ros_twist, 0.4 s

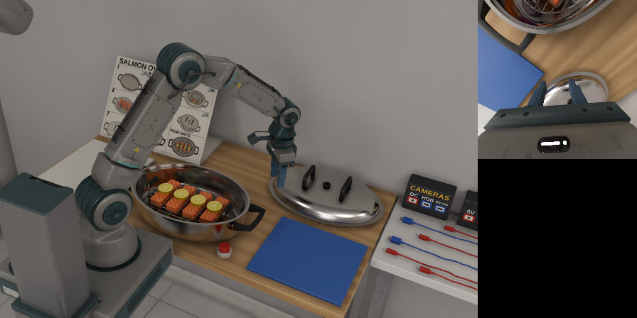R 489 -304 125, -1 1 -100, 75 66 0, 44. Base. Camera -764 -697 1067, 77 32 -56, 41 -91 4

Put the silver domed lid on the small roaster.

twist: {linear: {x: 0.169, y: -0.165, z: -0.005}, angular: {x: 0.00, y: 0.00, z: 1.06}}
gripper: {position: 0.044}
cmd_vel: {linear: {x: 0.000, y: 0.000}, angular: {z: 0.000}}
